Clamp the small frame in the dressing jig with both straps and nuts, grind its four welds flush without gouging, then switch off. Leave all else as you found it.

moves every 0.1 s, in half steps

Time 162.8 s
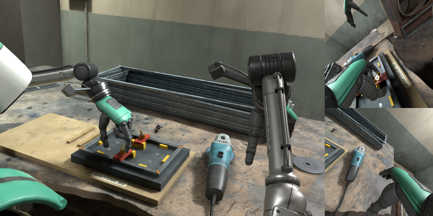C519 R556568394499600500557500582096t515488623i521606624m504606625r487607622l472604602e529566305 L471595443500600500408500538031t515482625i514417625m507456574r490460566l479461559e369567454

L471498506i502505500
L476500512i502507500
L483500520i501508500
L488500526i501510500
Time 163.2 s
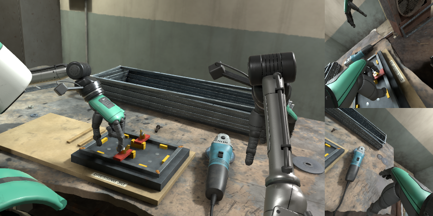C519 R556568394499600500557500582096t515488623i521606624m504606625r487607622l472604602e529566305 L467595445500600500408500539031t515482625i516418625m507456574r490460566l479461559e364568454

L496500529i500510500
L506500529i500509500
L515500524i499506500e516492500
L524500519
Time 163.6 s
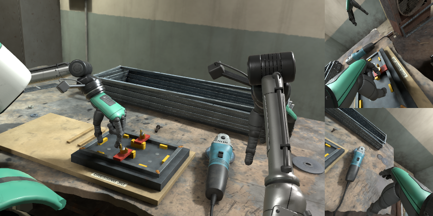C519 R556568394500600500557500582096t515488623i521606624m504606625r487607622l472604602e529566305 L467595450500600500408500539025t515482625i517428626m507456574r490460566l479461559e366567454

L529500512i498500499
L531500505i498497500
L529500497i498494500
L526500488i498492501
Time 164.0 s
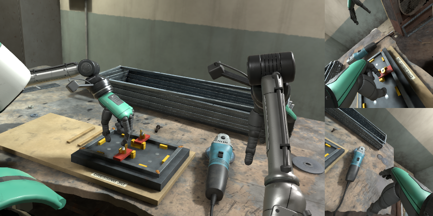C519 R556568394500600500557500583096t515488623i521606624m504606625r487607622l472604602e528566305 L473595451500600500408500539023t515482625i515432625m507456574r490460566l479461559e371567454

L520500480i498490501
L513500476i499490501
L504500471i499491500
L494500471i500493500
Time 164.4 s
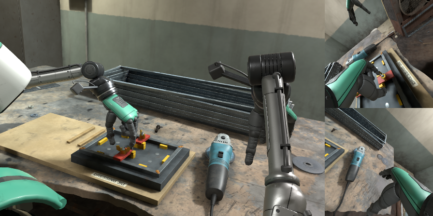C519 R556568394499600500557500582096t515488623i521606624m504606625r487607622l472604602e529566305 L476595447500600500408500538028t515482625i514423625m507456574r490460566l479461559e374567454

L485500476
L477498480i501498500
L473498484i502500500
L469498492i502502500
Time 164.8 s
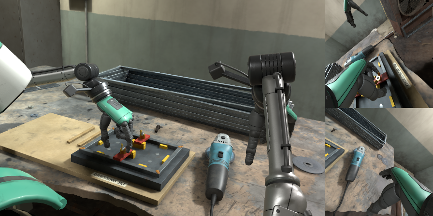C519 R556568394499600500557500582096t515488623i521606624m504606625r487607622l472604602e529566305 L472595443500600500408500538031t515482625i513418625m507456574r490460566l479461559e369567454

L472500501i502504500
L472500511i502506500
L477500517i502508500e479496500
L484500524i501509500
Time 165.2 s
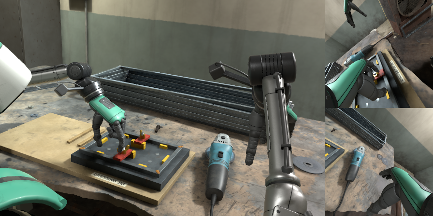C519 R556568394499600500557500582096t515488623i521606624m504606625r487607622l472604602e529566305 L467595444500600500408500539031t515482625i516417625m507456574r490460566l479461559e364567454

L492498528i500510500
L502500530i500510499
L512500526
L519500523i499505499
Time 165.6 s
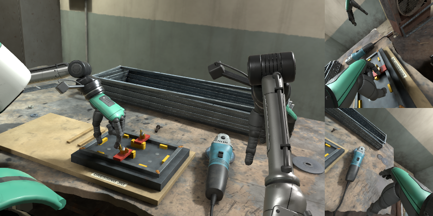C519 R556568394500600500557500582096t515488623i521606624m504606625r487607622l472604602e529566305 L467596449500600500408500539026t515482625i517427625m507456574r490460566l479461559e365567454

L526500518i499501500
L529500509i498498500
L531500500i498496501
L529500491i498494501
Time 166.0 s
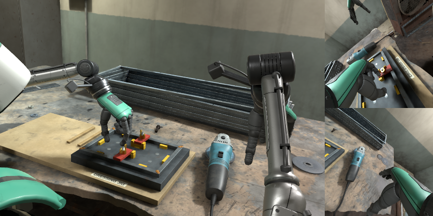C519 R556568394500600500557500583096t515488623i521606624m504606625r487607622l472604602e529566305 L472595451500600500408500539024t515482625i516432624m507456574r490460566l479461559e371567454

L523500483i498492501
L515500477i499491501
L508500472i499491501
L501500470i500492500
